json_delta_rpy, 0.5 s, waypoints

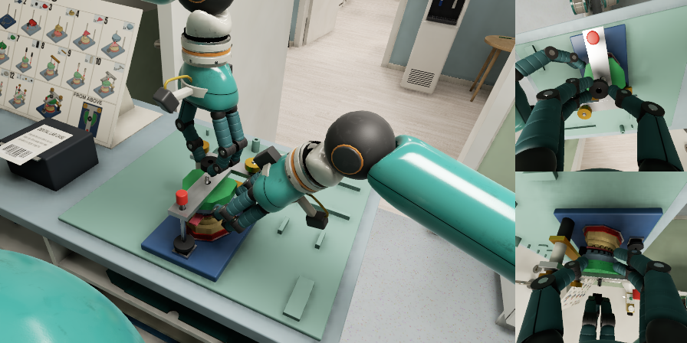R 401 -48 97, 14 66 -74, -99 5 -14, 36, tips 0 -27 146, 12 26 147, -12 25 147. L 407 1 157, -1 -3 -100, 24 97 -3, 21, tips 0 18 145, 12 -19 146, -12 -20 146. Base. Camera 24 -224 467, 75 29 -60, 41 -91 8

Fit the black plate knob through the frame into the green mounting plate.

{"right": {"position": {"x": -0.4, "y": 1.3, "z": 0.1}, "rotation": {"roll": 0.1, "pitch": 0.0, "yaw": 0.2}, "thumb": {"thumb_x": 0.0, "thumb_y": 1.1, "thumb_z": 0.3}, "index": {"index_x": 0.0, "index_y": 0.0, "index_z": 0.1}, "middle": {"middle_x": 0.0, "middle_y": 0.5, "middle_z": 0.0}}, "left": {"position": {"x": -1.3, "y": 3.3, "z": -16.5}, "rotation": {"roll": -1.0, "pitch": 0.5, "yaw": 0.0}, "grip": 0.05, "thumb": {"thumb_x": 0.0, "thumb_y": -10.9, "thumb_z": -4.2}, "index": {"index_x": 0.0, "index_y": 7.5, "index_z": -2.1}, "middle": {"middle_x": 0.0, "middle_y": 9.8, "middle_z": -2.9}}, "base": {"forward": -0.1, "left": 0.1, "turn_left": 0.0}}
